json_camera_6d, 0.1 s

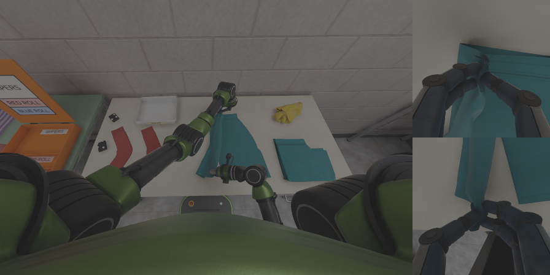R 52 180 701, -30 25 92, 94 21 25, 0, tips 0 -8 143, 12 9 146, -12 4 145. L 102 -179 921, -30 27 91, 95 3 31, 0, tips 0 7 144, 12 -8 147, -12 -11 145. Base. Head 0 62. Camera 1629, 0 -47 -88
{"right": {"position": [0.052, 0.180, 0.701], "rotation": [0.127, -0.944, 0.304, 0.945, 0.208, 0.254], "gripper": 0.000, "thumb": [0.000, -0.008, 0.143], "index": [0.012, 0.009, 0.146], "middle": [-0.012, 0.004, 0.145]}, "left": {"position": [0.102, -0.179, 0.921], "rotation": [-0.055, -0.963, 0.263, 0.951, 0.030, 0.307], "gripper": 0.000, "thumb": [0.000, 0.007, 0.144], "index": [0.012, -0.008, 0.147], "middle": [-0.012, -0.011, 0.145]}, "base": [0.000, 0.000, 0.000], "head": [0.000, 1.082]}

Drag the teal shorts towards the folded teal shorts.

{"right": {"position": [0.051, 0.180, 0.701], "rotation": [0.127, -0.944, 0.303, 0.945, 0.209, 0.254], "gripper": 0.000, "thumb": [0.000, 0.019, 0.126], "index": [0.012, -0.016, 0.133], "middle": [-0.012, -0.017, 0.132]}, "left": {"position": [0.086, -0.179, 0.921], "rotation": [-0.054, -0.963, 0.264, 0.951, 0.031, 0.308], "gripper": 0.000, "thumb": [0.000, -0.023, 0.124], "index": [0.012, 0.018, 0.132], "middle": [-0.012, 0.011, 0.134]}, "base": [0.000, -0.010, 0.000], "head": [0.000, 1.082]}
